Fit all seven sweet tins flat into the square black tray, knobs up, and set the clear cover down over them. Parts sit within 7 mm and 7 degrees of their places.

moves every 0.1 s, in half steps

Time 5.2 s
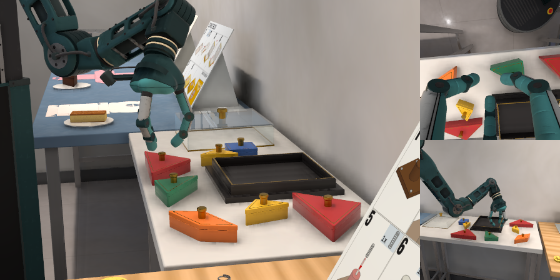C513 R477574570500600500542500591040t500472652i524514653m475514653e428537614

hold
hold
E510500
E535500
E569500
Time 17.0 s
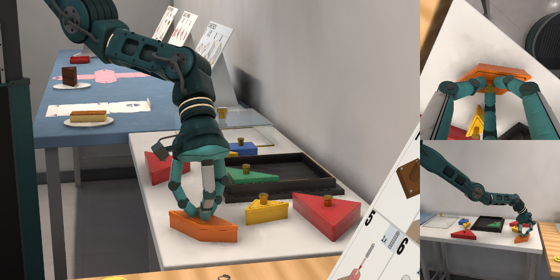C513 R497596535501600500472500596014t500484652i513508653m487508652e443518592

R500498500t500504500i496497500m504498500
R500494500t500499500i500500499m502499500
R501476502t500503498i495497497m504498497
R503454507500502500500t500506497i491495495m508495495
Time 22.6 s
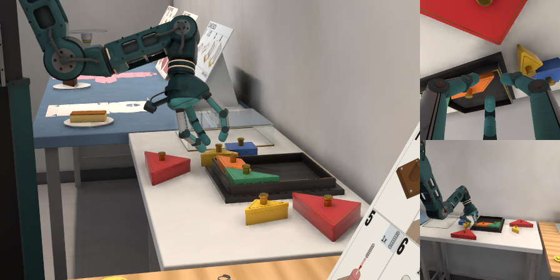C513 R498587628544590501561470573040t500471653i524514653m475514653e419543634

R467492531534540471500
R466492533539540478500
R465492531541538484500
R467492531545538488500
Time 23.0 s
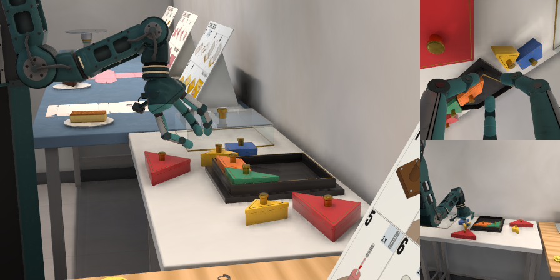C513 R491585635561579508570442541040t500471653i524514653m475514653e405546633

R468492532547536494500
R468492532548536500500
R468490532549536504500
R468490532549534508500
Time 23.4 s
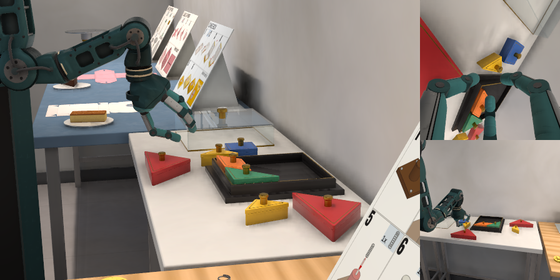C513 R484583642565574518575434497040t500471653i524514653m475514653e396547632

R466492533548534511500
R467492535545534516500
R469490534543536521500
R470490532538536526500
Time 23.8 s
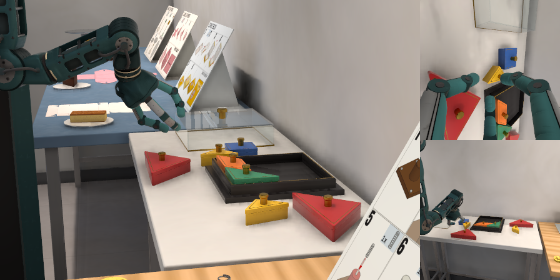C513 R477581650563574525575451456040t500471653i524514653m475514653e390547632

R470490532535538529500
R472490533529538534500
R473492530522538539500
R475492529515540542500
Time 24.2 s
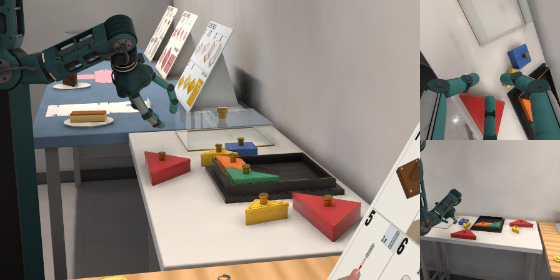C513 R470579657550583525566482427040t500471653i524514653m475514653e389547632

R475490529509540544500
R473490535503540544500
R469490536498538542500
R467490537492530533500
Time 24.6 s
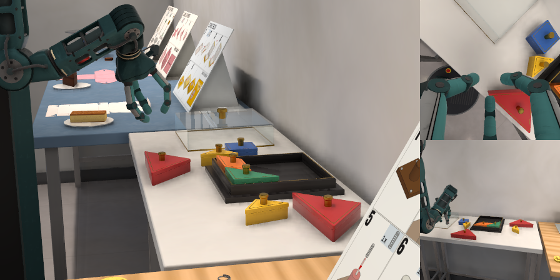C513 R463577664528595516544502410040t500471653i524514653m475514653e394547632

R470490534491518525500
R482494520
R495498504500502504500
hold
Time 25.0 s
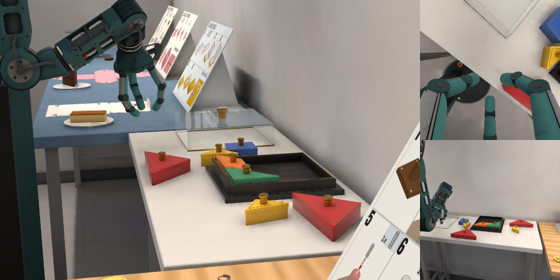C513 R459576669518598509536502407040t500471653i524514653m475514653e396547633

hold
hold
hold
B504500499
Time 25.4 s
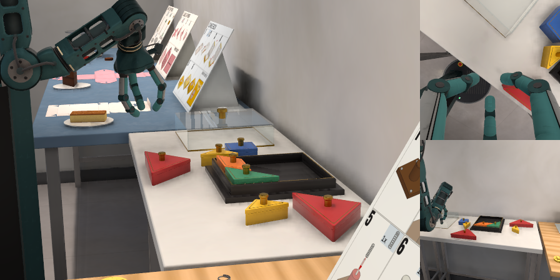C513 R459576669517598510536503407040t500471653i524514653m475514653e396547633

B515500500
B530500500
B543500501
B552500501
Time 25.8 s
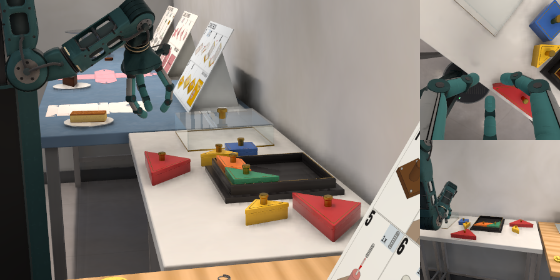C513 R466576661518598509536502407040t500471653i524514653m475514653e404547625

B556500501
B554500501
B547500501
B535500501
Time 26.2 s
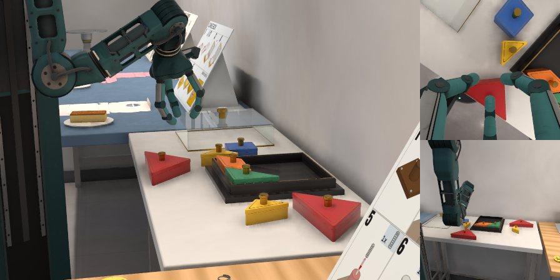C513 R484576644517598510536503407040t500471653i524514653m475514653e421547608

B521500501
hold
hold
hold
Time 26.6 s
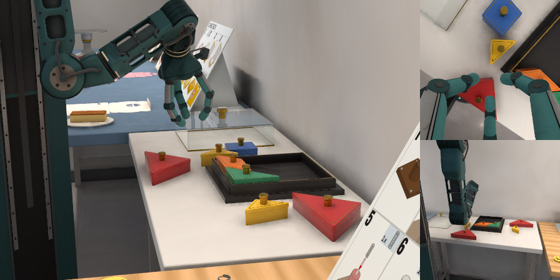C513 R488576640517598510536503407040t500471653i524514653m475514653e425547605

hold
hold
R503500497
hold
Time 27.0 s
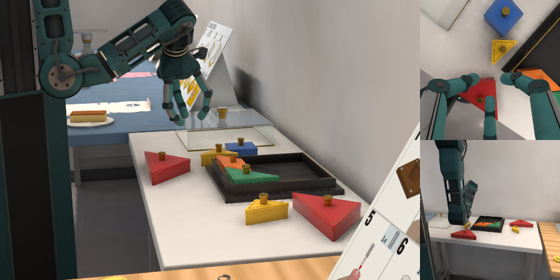C513 R487576641517598510536503407040t500471653i524514653m475514653e425547605

hold
hold
R484512491498504505500
R468526478496510510500
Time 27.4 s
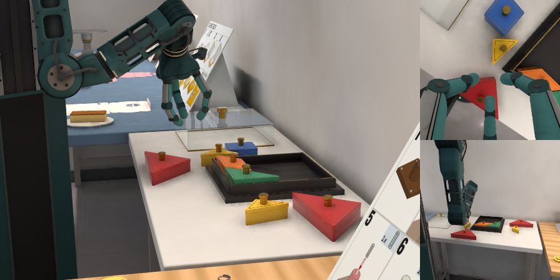C513 R487576641517598510536503407040t500471653i524514653m475514653e424547604

R454538466491516516500
R444544462489518522500
R448540467490516519500
R463530476494510513500
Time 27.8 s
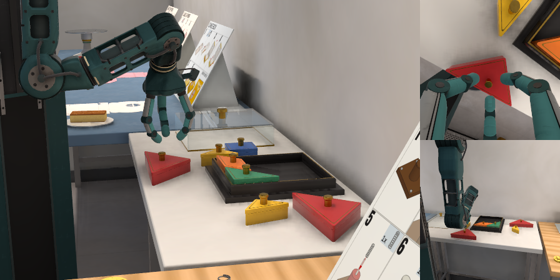C513 R474586632503600501523500403040t500471653i524514653m475514653e415546603

R480516488497506508500
R494504496499502503500
hold
R502500499
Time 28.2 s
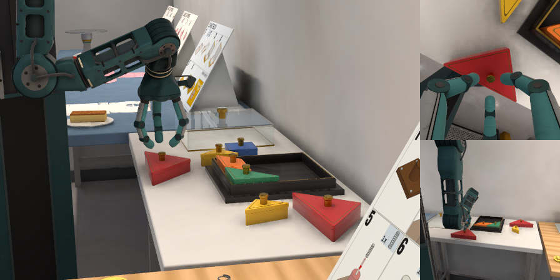C513 R472588631500600500521500402040t500471653i524514653m475514653e412546602

R502502499t500503500i497498500m503498500
R502512499t500506500i495497500m505497500
R501522497
R501528497t500506500i495497500m505497500
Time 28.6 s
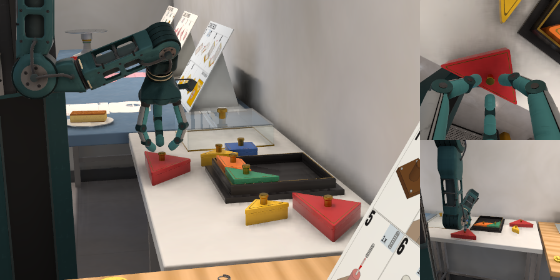C513 R472590631500600500521500402031t500476653i521512653m479512653e412546602

R502528499500502500500t500505500i495497500m505497500
R500524500t500505500i495497500m505497500
R500516500t500505500i495497500m505497500
R500508500t500505500i495497500m505497500
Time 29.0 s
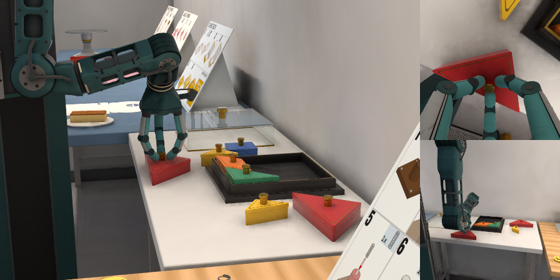C513 R472596630500600500520500402019t500482653i515509653m484509653e412546602

Rt500505500i495497500m505497500
Rt500506500i495497500m505497500
Rt500501500i495497500m501499500
Rt500503498i497498498m503498498
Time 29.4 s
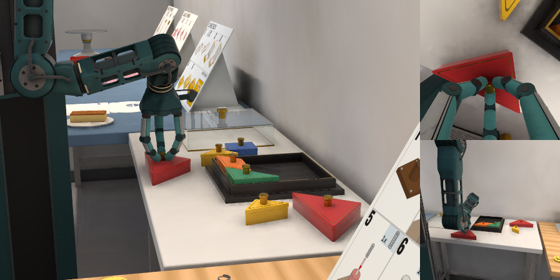C513 R472596630500600500520500402011t500486654i511506654m487507654e411546602

Rt500506496i493496495m508495495
R500500500t500510495i490494493m512493493
R500492500i489494493m512493493
R500472500501500497500t500509496
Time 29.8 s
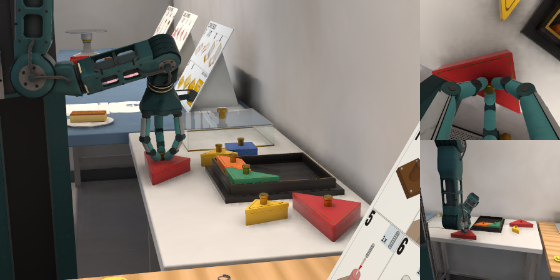C513 R472595630500600500520500402009t500487652i510506652m488507652e411546602

R500448500502500495500
R497420499506500489500
R499402498511500478500
R509402496516498465500
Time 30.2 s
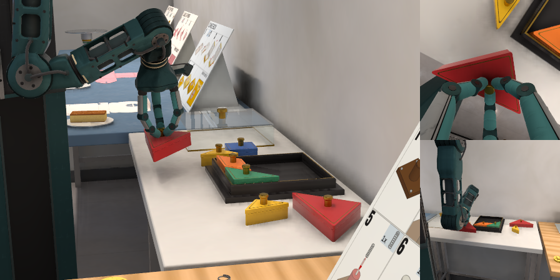C513 R473579630510599505521503402009t500487652i510506652m488507652e409546602

R522414491517492457500
R532442489511480452500
R539472489501468454500
R541490490491462456500
